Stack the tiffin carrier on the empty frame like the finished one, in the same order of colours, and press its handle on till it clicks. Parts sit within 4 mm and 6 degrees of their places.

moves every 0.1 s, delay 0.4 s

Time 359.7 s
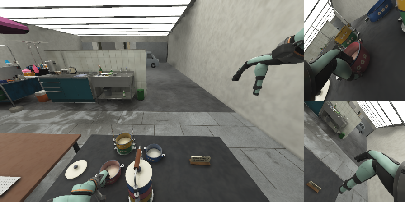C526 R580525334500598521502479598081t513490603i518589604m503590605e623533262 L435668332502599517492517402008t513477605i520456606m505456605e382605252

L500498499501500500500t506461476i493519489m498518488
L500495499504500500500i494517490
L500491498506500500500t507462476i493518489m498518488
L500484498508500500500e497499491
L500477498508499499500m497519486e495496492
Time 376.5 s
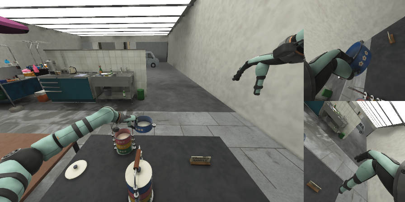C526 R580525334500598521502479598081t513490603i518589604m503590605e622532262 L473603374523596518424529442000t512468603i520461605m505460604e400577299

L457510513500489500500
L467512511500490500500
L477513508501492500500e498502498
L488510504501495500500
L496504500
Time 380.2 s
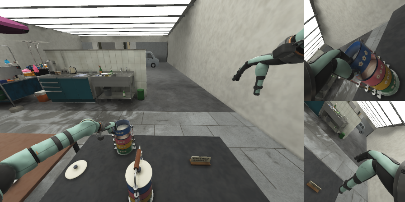C526 R580525334500598521502479598081t513490603i518589604m503590605e623533262 L438623382515596525449529419000t512469603i520461605m505460604e388581287

L500503498t502490497i498505498m499506497
Lt500501500i500499500m500499500
L500499499
Lt500501499i500498500m500498499
Lt501501499i501495501m500498499
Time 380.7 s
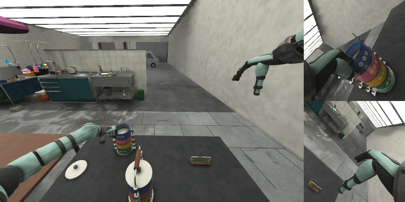C526 R580525334500598521502479598081t513490603i518589604m503590605e623533262 L438630382515596523449527418000t512470603i519461605m505461604e390584287

Lt501504500i501491501m500492500
Lt501510500i501480499m501486501
Lt501515501i501476498m500482501
Lt500510501i500484498m500486501
Lt500503501i500493500
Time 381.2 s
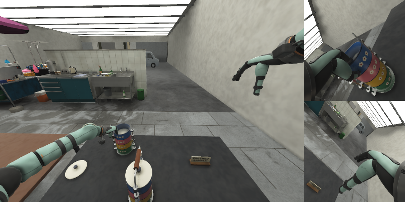C526 R580525334500598521502479598081t513490603i518589604m503590605e623533262 L438630382515596523449527418002t512473603i519459605m505458603e390585288

hold
Lt500498500
hold
hold
hold
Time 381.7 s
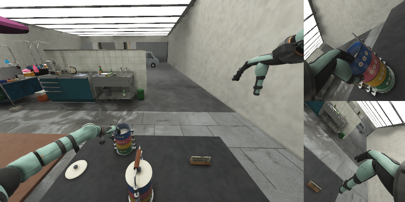C526 R580525334500598521502479598081t513490603i518589604m503590605e623533262 L438630382515596523449527418036t513486604i520437605m505438605e390585287

L500486498t500504500i500496500m500496500
L499474497
L493467493500497500500
L485466487500494500500
L472476478500490500500
L462488471499486500500
L457498469499485500500
L456508471500485500500
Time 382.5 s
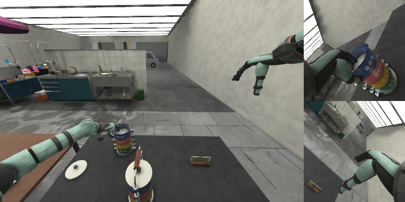C526 R580525334500598521502479598081t513490603i518589604m503590605e623533262 L437622381514596523451527417041t513488604i520434605m505434605e387580286

L458517474500484500500
L461523476499484501500
L462528478499484501500
L463530478500484500500
L464531478500483500500
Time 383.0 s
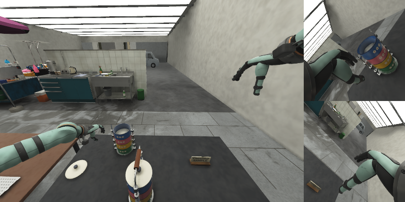C526 R580525334500598521502479598081t513490603i518589604m503590605e623533262 L419616369509596526470527408042t512488604i520434605m505434605e374570270

L464532478500483501500
L465531480500483501500
L468530481499483500500
L475526485499486500500
L482519490500490501500
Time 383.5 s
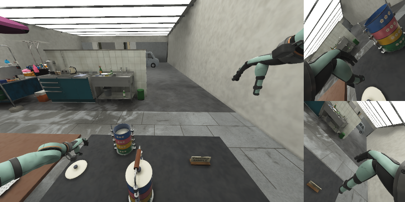C526 R580525334500598521502479598081t513490603i518589604m503590605e623533262 L395633355500597526502526404042t512488604i520434605m505434605e370574256

L490511494500494501500
L497504497
L500500499
hold
hold
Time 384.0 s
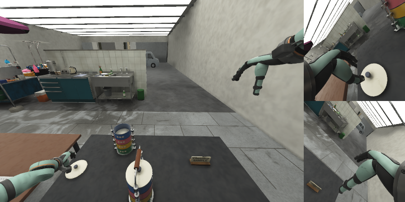C526 R580525334500598521502479598081t513490603i518589604m503590605e623533262 L380648347493597524527525407042t512488604i520434605m505434605e371586247

hold
hold
L501499500
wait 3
L499505503500499500500
L498513507
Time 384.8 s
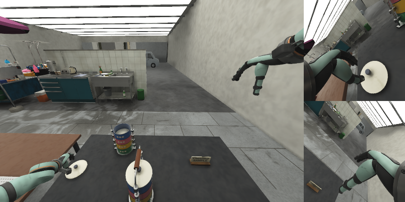C526 R580525334500598521502479598081t513490603i518589604m503590605e623533262 L378650347492597524530525408042t512488604i520434605m505434605e371588247

L497518510
L496522511501500500500
L497522508
L499520504
L500515501
